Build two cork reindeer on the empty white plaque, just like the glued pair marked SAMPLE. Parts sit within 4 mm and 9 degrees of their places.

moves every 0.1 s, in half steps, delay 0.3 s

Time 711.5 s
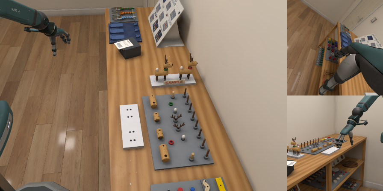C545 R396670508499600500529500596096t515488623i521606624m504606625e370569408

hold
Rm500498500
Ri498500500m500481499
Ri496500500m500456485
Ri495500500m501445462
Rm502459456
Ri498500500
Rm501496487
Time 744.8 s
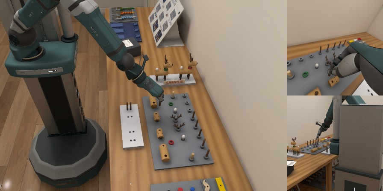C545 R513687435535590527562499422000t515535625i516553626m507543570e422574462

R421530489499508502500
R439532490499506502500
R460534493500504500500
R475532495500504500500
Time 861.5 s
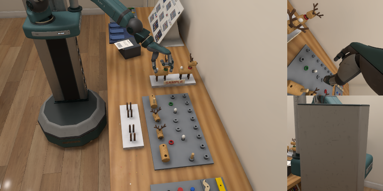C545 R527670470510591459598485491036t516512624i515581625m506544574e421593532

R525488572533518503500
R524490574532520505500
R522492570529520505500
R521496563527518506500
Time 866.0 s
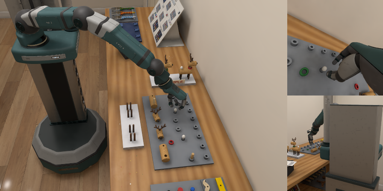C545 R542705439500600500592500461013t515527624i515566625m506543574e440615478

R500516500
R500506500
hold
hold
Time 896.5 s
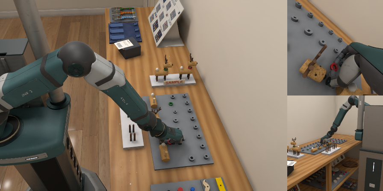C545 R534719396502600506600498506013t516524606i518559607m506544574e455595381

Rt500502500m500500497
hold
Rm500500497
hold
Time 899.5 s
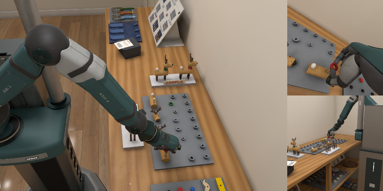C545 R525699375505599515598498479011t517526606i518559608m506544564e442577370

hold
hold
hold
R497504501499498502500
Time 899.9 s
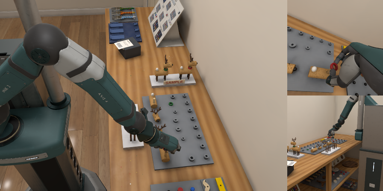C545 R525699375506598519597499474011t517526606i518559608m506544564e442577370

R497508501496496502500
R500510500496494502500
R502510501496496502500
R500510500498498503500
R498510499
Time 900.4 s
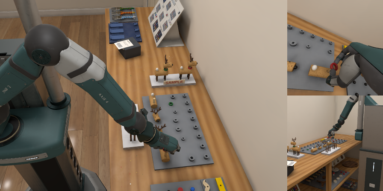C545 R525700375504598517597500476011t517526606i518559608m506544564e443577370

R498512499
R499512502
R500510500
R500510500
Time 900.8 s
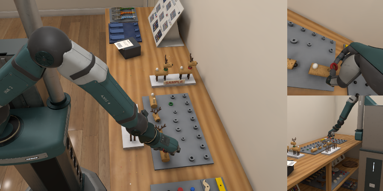C545 R525703375502599516597502477011t517526606i518559608m506544564e444579370

R500512500
R497516501
R500498500
hold
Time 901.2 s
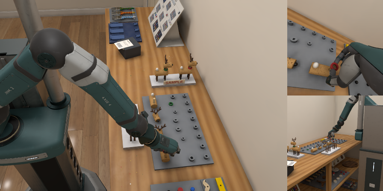C545 R525704375502599517597501477011t517526606i518559607m506544564e445580370

hold
hold
hold
hold
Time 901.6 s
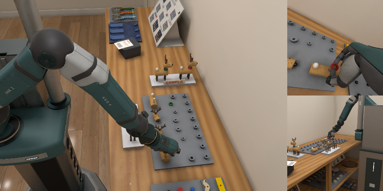C545 R525704375502599517597502477011t517526606i518559608m506544564e445580370

hold
hold
R497490501
R497480501
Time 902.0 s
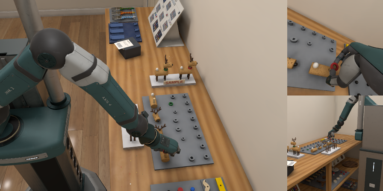C545 R525704375502599517597502477011t517526606i518559608m506544564e445580370

R498476499
R500480500
R500488500
hold
hold
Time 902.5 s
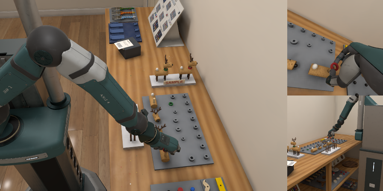C545 R525700375502599517597502477011t517526606i518559608m506544564e442577370

hold
R500500500506508497500
R500500500512518495500
R500500500516522496500
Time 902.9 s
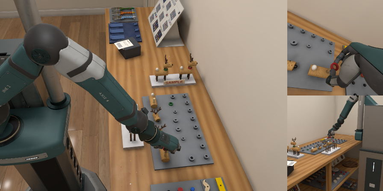C545 R525699375502599517597502477011t517526606i518559608m506544564e442577370

R500500500515520497500
R500500500510512499500
hold
hold
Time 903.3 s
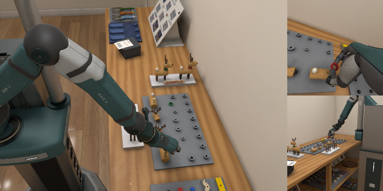C545 R525699376508596526593502464011t517526606i518559608m506544564e442577370

R500502500501500498500
R498506499504504498500
R498510499506508497500
R499510497506510497500
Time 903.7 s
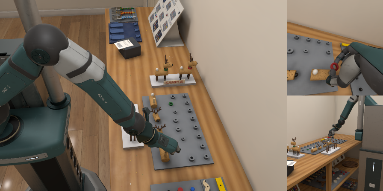C545 R525699376509596527593502462011t517526606i518559608m506544564e442577370

R499512497506510497500
R499512497506508497500
R501512498
R500512500
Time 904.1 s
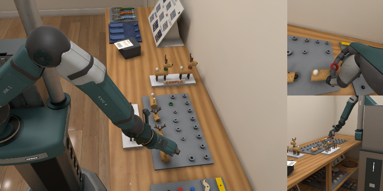C545 R525701376513594531590502457011t517526606i518559608m506544564e443578370

R500512500500502500500
R498510499
R500510500
R500512500500500500500t499502499i501496499m500501500
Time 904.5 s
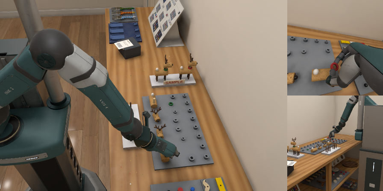C545 R525704376514593533589502455011t517526606i518559608m506544564e445580369

R500512500
R498512499
R498512499
R500512500
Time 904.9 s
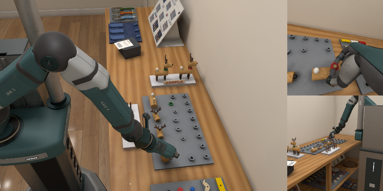C545 R526707376514593533589502455011t517526606i518559608m506545564e446582369

R500510500
R500510500
R500510500
R500508500
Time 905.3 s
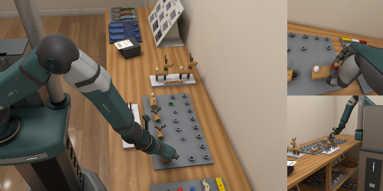C545 R526709376514593533589502455011t516526606i519559609m506545564e448583369

hold
hold
hold
R498498499t500501499i500498499
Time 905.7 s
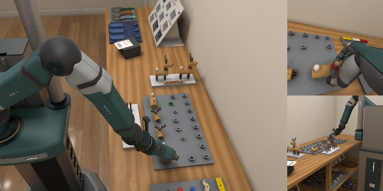C545 R526710376514593533589502455011t516526606i519559609m506545564e449584369

R498496499t500500499i500499500
R500494500t500498500i500502500
R500492500t500495502i500504500
R500482500t499493501i499512499m500499502
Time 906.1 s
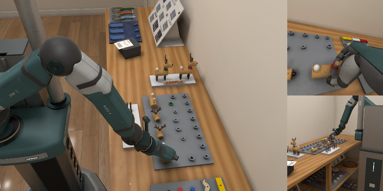C545 R525710375514593533589502454011t516526606i518560609m506545564e448584369

R500468500m500499505
R505446496497498501500t501500499i499506499m500499507
R514434487495496501500t501504499m500500506
R535440467486488501500m500500505
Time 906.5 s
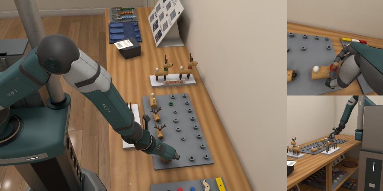C545 R526706375514593533589502454023t516519607i518570608m506544566e446581369

R555458449477480503500
R567476440474476506500t500501500
R567488437474476506500
R564500438474476506500
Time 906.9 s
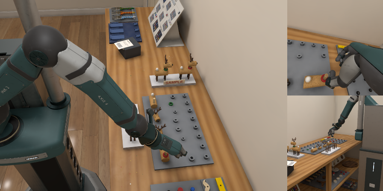C545 R534694367510597522593499464019t517523606i517571608m506543574e442577367

R561512438475476504500
R551526451480480502500
R536534465486486501500
R518524481493492500500
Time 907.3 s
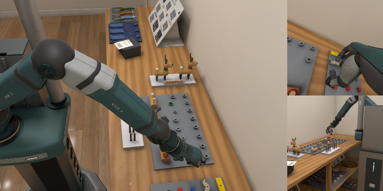C545 R546694356503600506598498479019t517523606i517571608m506543574e449585363

hold
hold
hold
B498500500
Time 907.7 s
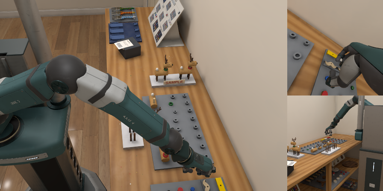C545 R551699351502600500599498486019t517523606i517571608m506543574e453592361

R500500500500500500500 B491500500
B482500500
R498498503 B472500500
B462500500
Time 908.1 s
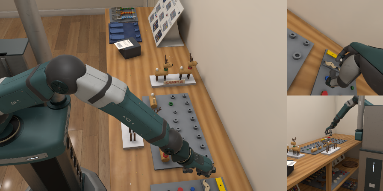C545 R551699351502600500599498486019t517523606i517571608m506543574e453592362

B454500500
B447500500
B441500500
B436500500
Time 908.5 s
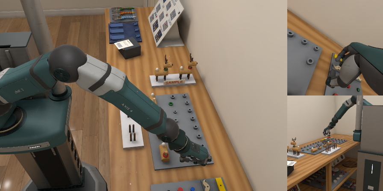C545 R549699370502600500599498486019t517523606i517571608m506543574e451591377

B432500500
B429500500
B429500500
B430500500
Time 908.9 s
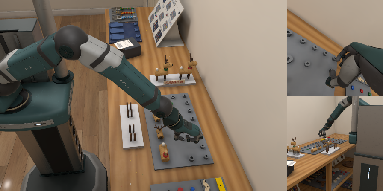C545 R545699397502600500599498486019t517523606i517571608m506543574e448591403

B432500500
B436500500
B440500501
B447500501
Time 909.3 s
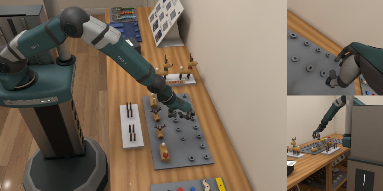C545 R542699423502600500599498486019t517523606i517571608m506543574e444591433

B454500500
B462500500
B471500500
B481500500
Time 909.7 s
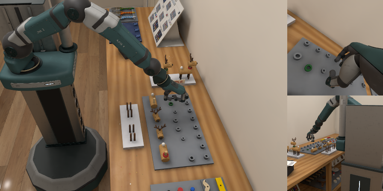C545 R539699446502600500599498486019t517523606i517571608m506543574e441591456

B491500500
hold
hold
R499518497
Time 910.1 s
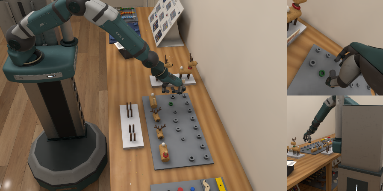C545 R538699455502600500599498486019t517523606i517571608m506543574e440591465

R499536495
R498552492500502500500
R498562492
R500560496
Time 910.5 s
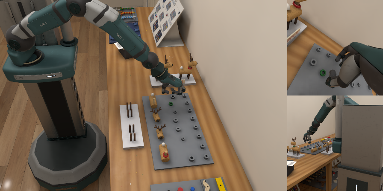C545 R538704454502600500599498486019t517523606i517571608m506543574e442594464

R501554498
R498542499
R497530501
R500516500
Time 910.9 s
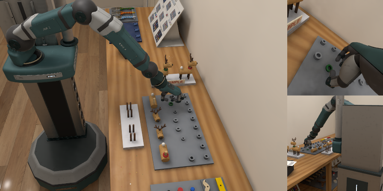C545 R538716453502600500599498485019t517523606i517571608m506543574e446602463

hold
hold
R499504502
Rt500500501
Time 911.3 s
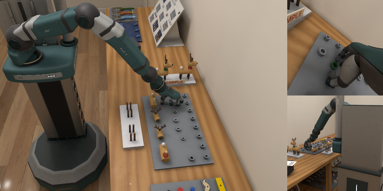C545 R538719453502600500599498485019t517523606i517570607m506543574e447604463

hold
R499502502i499500501
Rt501500501
R499504502
Rt501505500i500495500
hold
Ri501495500
Ri501495500
R500506500i501495500
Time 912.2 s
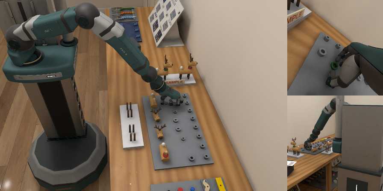C545 R538719453502600500599498485015t516525606i517567608m506543574e447604463

Rt501503500i500495500
Rt501504500i500495500
Rt501500500i500499500
R498508499t501502499i501498499m500500499
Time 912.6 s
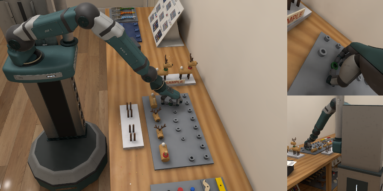C545 R538719454502600500599498485012t517527606i518563608m506543574e447604463

Rt501503499i501497499m500500497
R497506501i500496499
Ri500496499m500500497
Rt500502499m500500497
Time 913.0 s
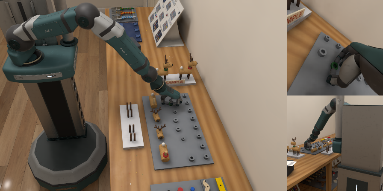C545 R538719453502600500599498485009t517529606i518562608m506544572e447604463

hold
Rm500500497
hold
Rm500500497
R500500500500500500500
hold
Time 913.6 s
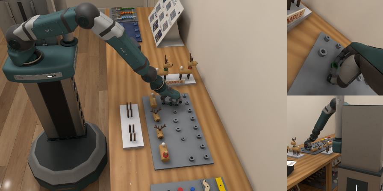C545 R538719454503600500599497485009t517529606i518562608m506544567e447604463

R499496502m500501499
R497486501
R498474499
R495458497
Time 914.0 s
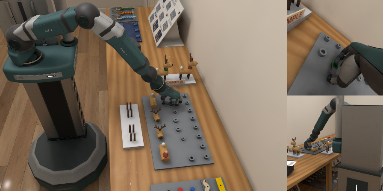C545 R538718454502600500599498485009t518529606i518562608m506544565e447604463

R488448497
R475438495
R458436492499502502500
R443444487501504503500
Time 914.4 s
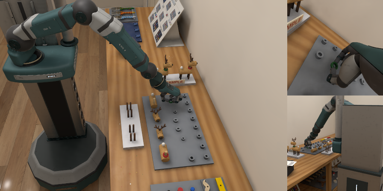C545 R537711453503600500599497485009t518529606i518562608m506545565e444598463

R433458484501504503500
R435478485500504500500
R443492487500504500500
R456504488
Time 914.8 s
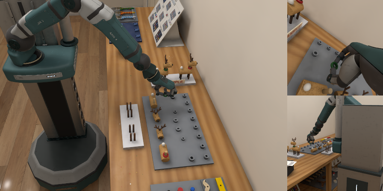C545 R524699451502600499598498483009t518529606i518562608m506545565e435584463

R470512492499502502500
R484510495
hold
Rt499501499i501495498
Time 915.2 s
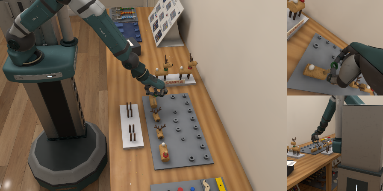C545 R516700449502600499598498481009t518529606i518562608m506545565e431580462

hold
R500502500
R500506500502502501500
R500508500
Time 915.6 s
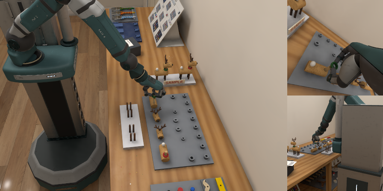C545 R516700449502600499598498481009t517529606i518562608m506545565e431580462

R500510500
R502512501
R502512501
R500510500
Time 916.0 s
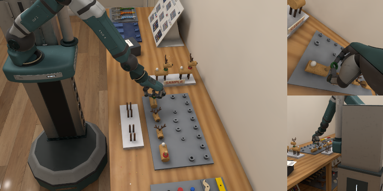C545 R516701449502600500598498480009t517529606i518562608m506545565e432581462

R500510500
R500512500
R500512500
R500510500
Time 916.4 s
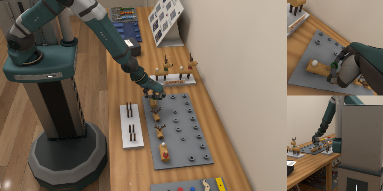C545 R516704449502600500598498480009t517529606i518562608m506545565e433582462

R500510500
R500510500
R500510500
R498512499502502501500
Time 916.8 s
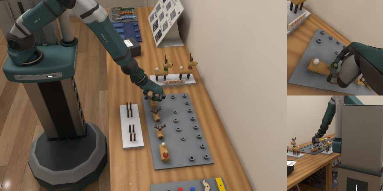C545 R516706449502600500598498480009t517529606i518562608m506545565e434584461

R498512499
R500510500500500500500
R500510500
R499510502
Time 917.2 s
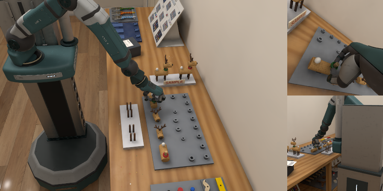C545 R516709449501600501598499479009t517529606i518562608m506545565e435585461

hold
R500502500
hold
hold
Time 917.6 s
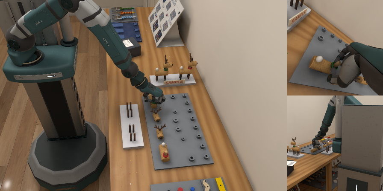C545 R516710449501600500598499479009t517529606i518562608m506545565e436586461

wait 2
Ri501496498
R498498499t499500500i500498500
R498496499t500499500i500501500
R500492500t500497500i500503500
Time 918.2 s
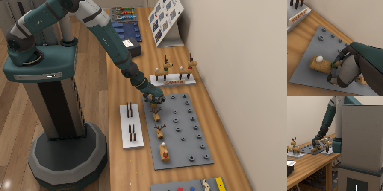C545 R516711449501600500598499479009t517529606i518562608m506545565e436586461

R500482500t500495499i500505499
R500470500t500493501i499508499m500499504
R500452500t500497500i499506500m500500506
R500438500i499503500m500499507
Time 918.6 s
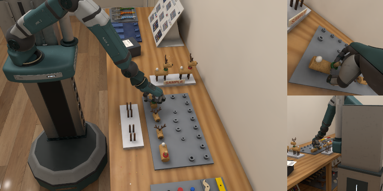C545 R516708449501600500598499479016t517525606i518566608m506545565e435585461

R500436500m500500505
R499446502t500501500m500500503
R500468500m500500502
R500488500
